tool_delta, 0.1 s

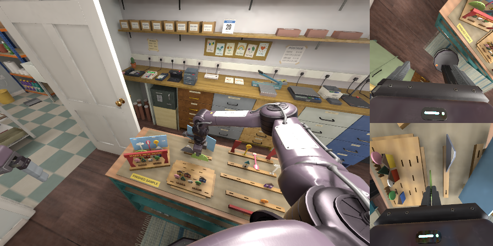R 84 659 452, 0 100 0, 29 0 96, 2. L -449 345 138, 0 100 0, 93 0 37, 110. Base. Head -22 42. Camera 776, 0 67 75, 100 -1 0

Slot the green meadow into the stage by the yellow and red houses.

R541454501500500500498 L500500500 B500500500
